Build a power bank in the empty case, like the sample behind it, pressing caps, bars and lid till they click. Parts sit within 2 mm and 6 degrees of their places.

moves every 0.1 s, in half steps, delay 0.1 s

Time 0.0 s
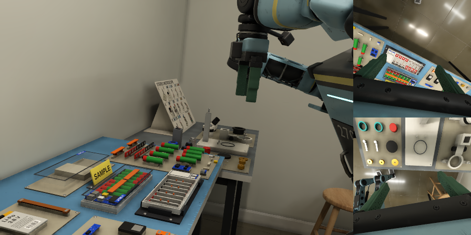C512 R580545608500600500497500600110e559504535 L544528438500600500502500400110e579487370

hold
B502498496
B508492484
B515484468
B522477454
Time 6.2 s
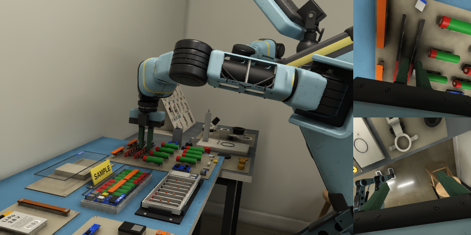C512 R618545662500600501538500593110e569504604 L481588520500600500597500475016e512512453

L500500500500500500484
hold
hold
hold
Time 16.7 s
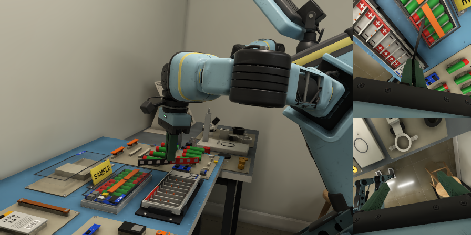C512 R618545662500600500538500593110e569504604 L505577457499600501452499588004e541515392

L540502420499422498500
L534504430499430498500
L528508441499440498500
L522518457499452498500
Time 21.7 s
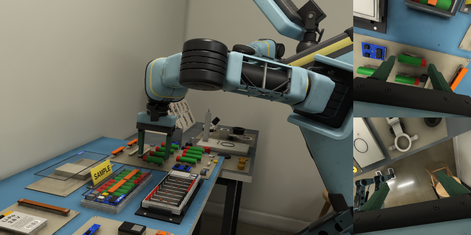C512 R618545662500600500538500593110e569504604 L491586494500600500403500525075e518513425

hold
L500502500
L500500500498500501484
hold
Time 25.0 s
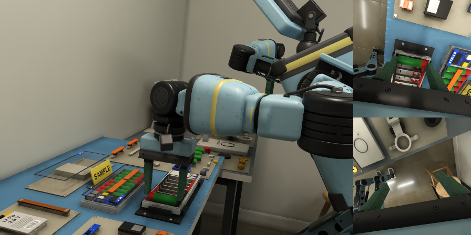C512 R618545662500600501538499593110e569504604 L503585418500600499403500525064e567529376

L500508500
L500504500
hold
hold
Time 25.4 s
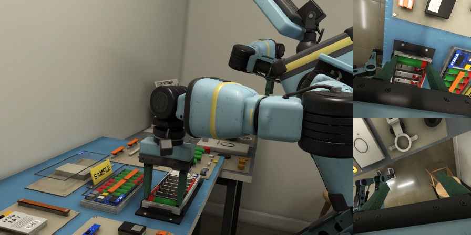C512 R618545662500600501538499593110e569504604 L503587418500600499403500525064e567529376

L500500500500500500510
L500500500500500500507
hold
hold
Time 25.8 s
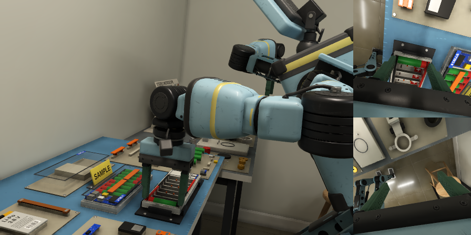C512 R618545662500600501538500593110e569504604 L503587418500600499403500525071e567529376

L501498502
L501482502e503510501
L499468507e495506502
L496466539
L494472578500500500504
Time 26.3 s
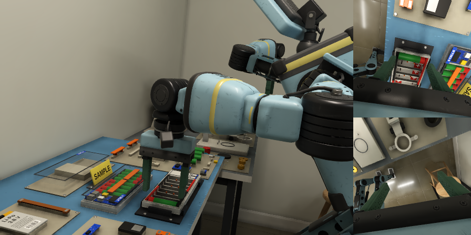C512 R618545662500600501538499593110e569504604 L503583420500600500403500525071e567530377

L490482603
L491496614
L490500617
L491500619
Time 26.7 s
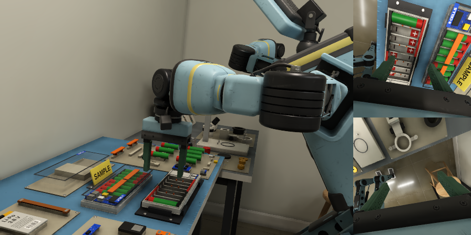C512 R618545662500600501538499593110e569504604 L501580443500600499403500525075e552522383

L491500619e417458573
L491500619
L488498618
L490502617
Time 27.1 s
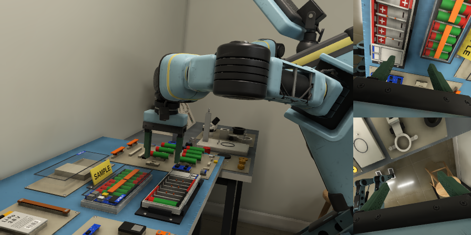C512 R618545662500600501538499593110e569504604 L498580469500600499403500525075e534513399

L490500612e443476596
L492500607
L491498596
L494500584
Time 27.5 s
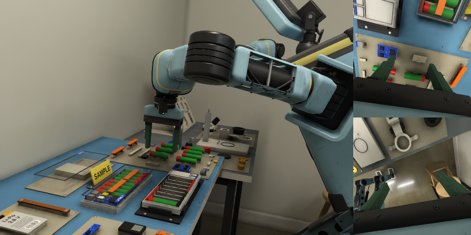C512 R618545662500600501538499593110e569505604 L496580494500600499403500525075e520509421

L494504569
L494508553
L497514532
L500516513
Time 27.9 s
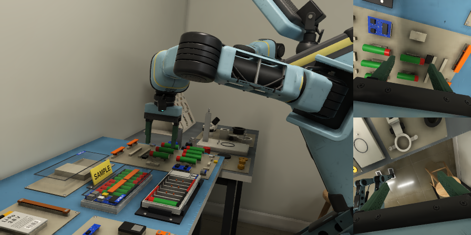C512 R618545662500600501538499593110e569505604 L495581508500600499403500525075e515509435

L499514503
L500510500
hold
hold
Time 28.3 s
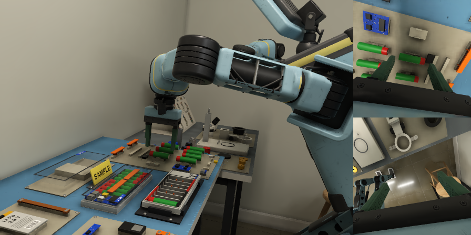C512 R618545662500600501538499593110e569505604 L494583509500600499403500525075e514510437

hold
L500508500
L500518500
L500520500
L500514500
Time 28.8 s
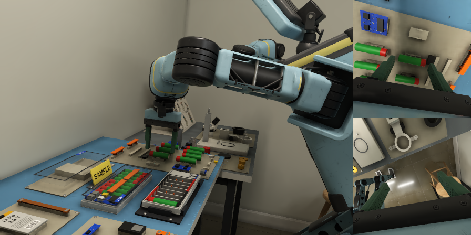C512 R618545662500600500538500593110e569505604 L494586509499600499403500525075e514511437

L500508500
L500506500
hold
L500500500500500500484
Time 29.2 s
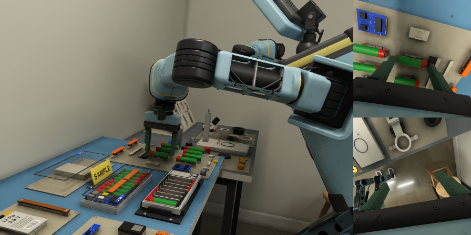C512 R618545662500600501538500593110e569505604 L495588509499600499403500525075e514512438

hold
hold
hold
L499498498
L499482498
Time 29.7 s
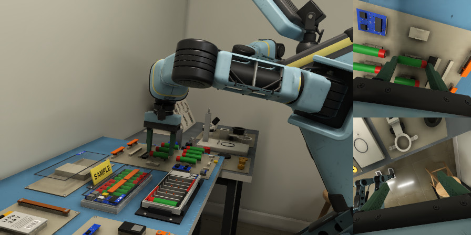C512 R618545662500600500538500593110e569505604 L495588509499600499403500525064e514512438

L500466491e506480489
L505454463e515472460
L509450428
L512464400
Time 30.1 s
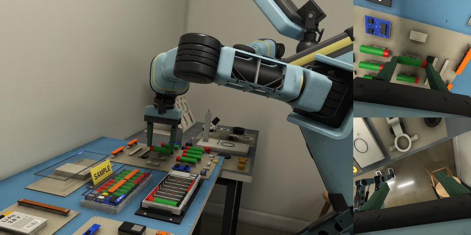C512 R618545662500600500538500593110e569504604 L495581505499600500403499525064e515509433

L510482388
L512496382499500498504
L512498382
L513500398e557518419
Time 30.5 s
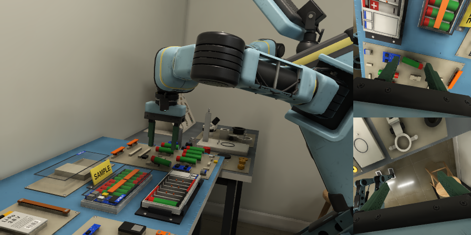C512 R618545662500600500538500593110e569504604 L498576481500600500403500525059e525510411

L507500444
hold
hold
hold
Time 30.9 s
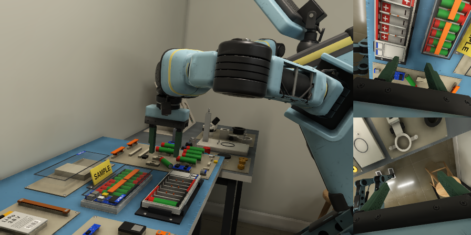C512 R618545662500600501538499593110e569504604 L500576468500600500403500525059e533512399

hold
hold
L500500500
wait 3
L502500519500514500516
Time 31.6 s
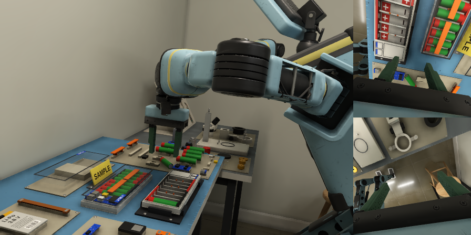C512 R618545662500600500538500593110e569504604 L499576468500600500403500525059e533512400

L501500541500532500500
L502500567500552500500
L502502587500566500500
L502508587500566500500e456486573
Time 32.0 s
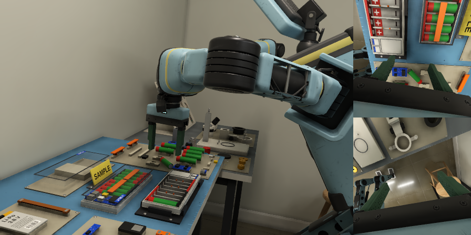C512 R618545662500600501538499593110e569504604 L500576476500600499411500546075e528511406

L504516575500560500500e465490567
L502526556502552499500
L501534537502542499500
L499530518503528501500
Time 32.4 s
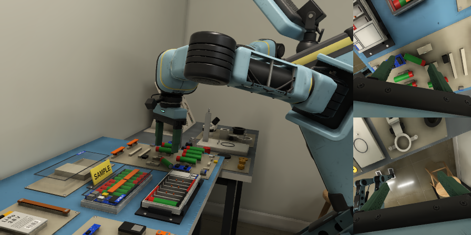C512 R618545662500600500538499593110e569504604 L500580493500600499442501581075e520509421

L500524504501516502500
L500516500
L500508500
L500504500500500500500
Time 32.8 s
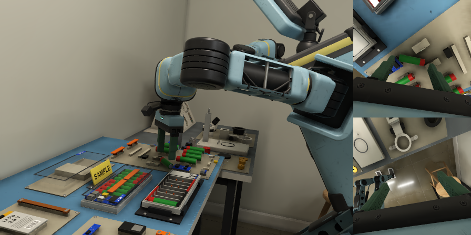C512 R618545662500600501538499593110e569504604 L500585495500600500454500589075e518512423

hold
hold
hold
L499508498
L499516498
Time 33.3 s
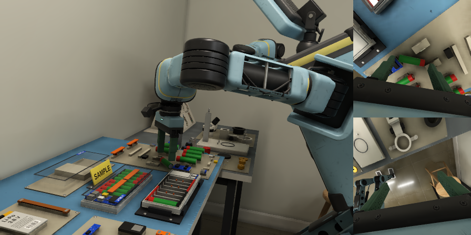C512 R618545662500600501538500593110e569504604 L500586495500600500454500589075e518512423

L500518500
L500514500
L500510500
L500506500
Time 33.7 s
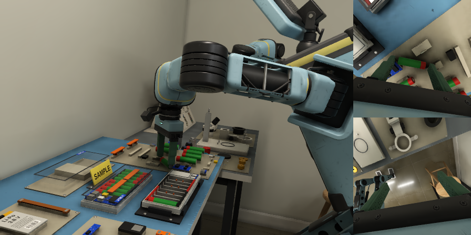C512 R618545662500600500538500593110e569504604 L500589495500600500454500589075e518514424

hold
hold
L500500500500500500484
hold
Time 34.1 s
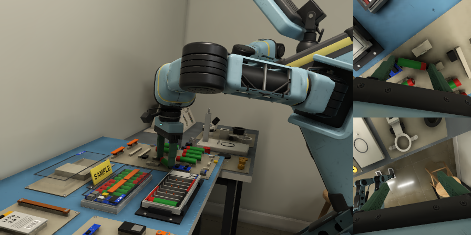C512 R618545662500600501538500593110e569504604 L500590495500600500454500589075e518514424

hold
hold
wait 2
L501482497500496500500
L500462491500492500500
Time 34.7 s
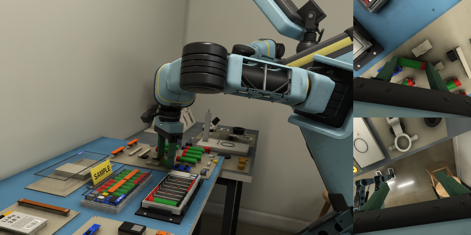C512 R618545662500600500538500593110e569504604 L500590495500600500454500589064e518514424

L500446462500482500500e522474461
L503442430500472500500
L505456405500466500500
L507476389500464500500
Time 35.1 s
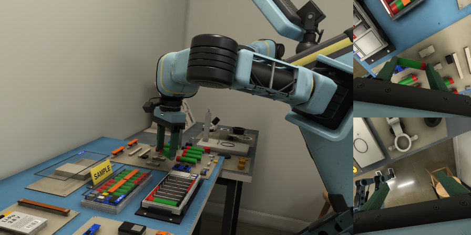C512 R618545662500600500538500593110e569505604 L500579487499600500443500582064e523510415

L505490381499464498500
L504496379499464498500e576530412
L507500380499464498500e582532421
L506502383498464501500e583536431
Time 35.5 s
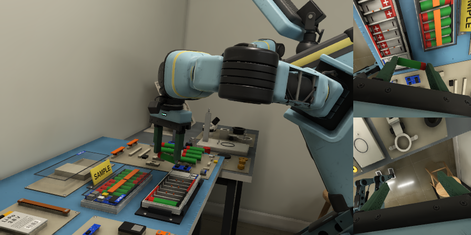C512 R618545662500600500538500593110e569504604 L502576461500600500422500563064e538515394

L506502387498466501500
L505500396498468501500
L503500411500472500500
L503504424499476498500
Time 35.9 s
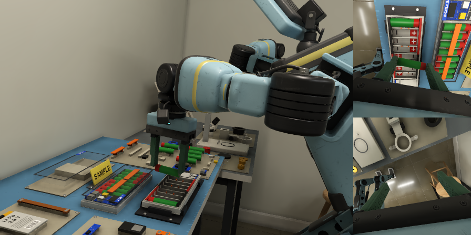C512 R618545662500600500538500593110e569504604 L504576437500600500409500541064e557524381

L502514442497482499500
L501524460498486501500
L502524479500490500500
L499520494
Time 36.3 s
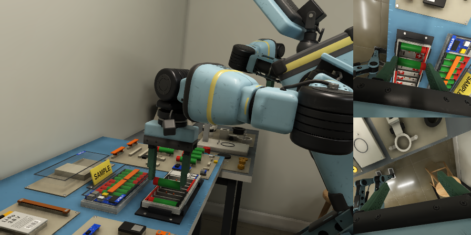C512 R618545662500600500538500593110e569504604 L505579423500600500404500526064e566528377

hold
L501504502
L501500502
hold
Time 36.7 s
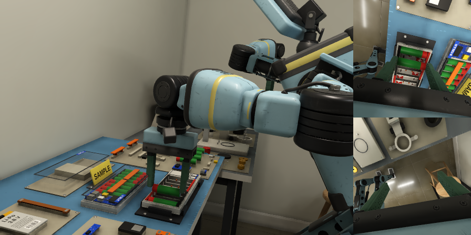C512 R618545662500600501538500593110e569504604 L505582422500600500403500525064e566528377

hold
L500502500
L501504502
L501512502
L500518500
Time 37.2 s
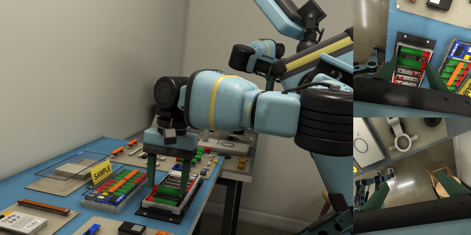C512 R618545662500600501538499593110e569504604 L505583423500600500403500525064e566528377

L500518500
L500514500
L500510500
L500508500
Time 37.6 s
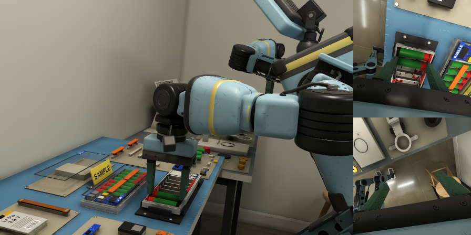C512 R618545662500600501538499593110e569504604 L505587423500600500403500525064e566528377

hold
hold
hold
L500500500500500500510
L500500500500500500507
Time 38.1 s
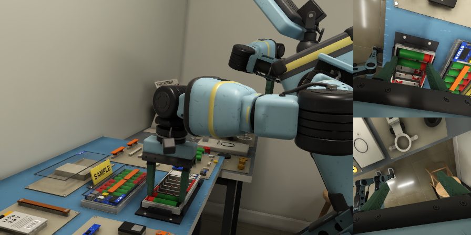C512 R618545662500600501538499593110e569504604 L505587423500600500403500525064e566528377

hold
hold
L500490500
L500476500e501506502
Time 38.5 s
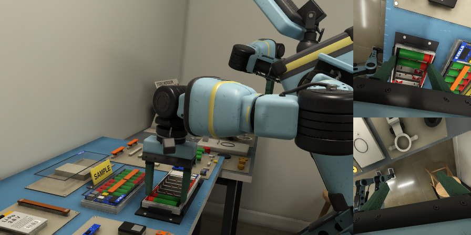C512 R618545662500600500538500593110e569504604 L505587423500600500403500525071e566528377

L498466521
L497466556
L497476589500500500504
L494490608
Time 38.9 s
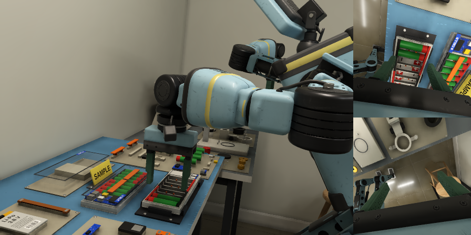C512 R618545662500600501538499593110e569504604 L504581428500600500403500525071e562527378

L493500615
L494502617e413460564
L496500616e413456575
L493498615
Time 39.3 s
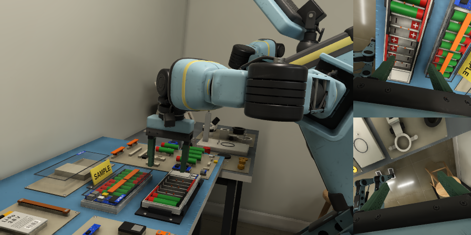C512 R618545662500600501538499593110e569504604 L503580453500600500403500525075e544518389

L493500615
L493500615
L494500617
L494500617500500500500e444480605
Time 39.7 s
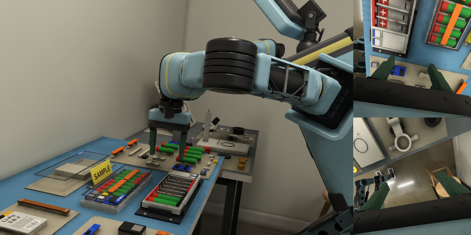C512 R618545662500600501538499593110e569504604 L501580479500600500403500524075e527511408

L495500614e454480607
L494500608e464490600
L494500597e474498591
L495500586e482498581
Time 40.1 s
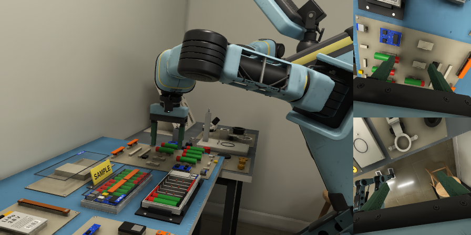C512 R618545662500600501538499593110e569504604 L499580504500600499403500524075e516508432

L498502572e488502569
L497504561e493502556
L497510541
L498516521
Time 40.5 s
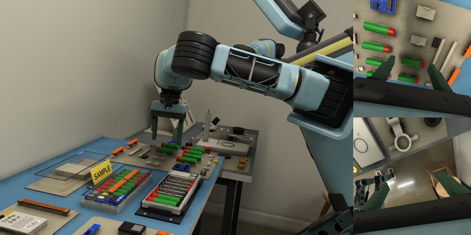C512 R618545662500600501538499593110e569504604 L498580521500600499403500524075e513508448

L499516507
L498512501
L500506500
hold
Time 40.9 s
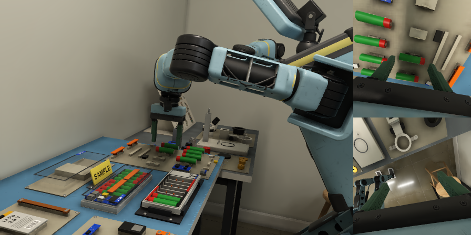C512 R618545662500600501538499593110e569504604 L498583523500600499403500524075e512510451

hold
hold
L500508500
L500518500
L500520500
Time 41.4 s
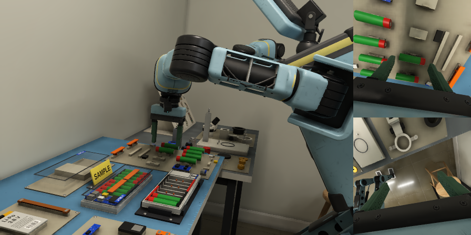C512 R618545662500600501538500593110e569504604 L498584523500600500403500524075e512510451

L500514500
L500508500
L500504500
L500502500
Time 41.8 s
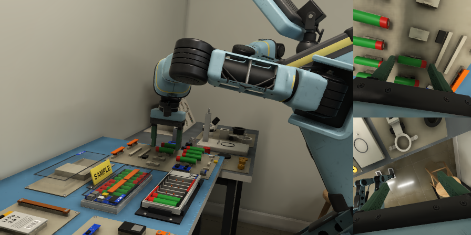C512 R618545662500600500538500593110e569504604 L498587524500600500403500524075e512512451

L500502500500500500484
hold
hold
hold
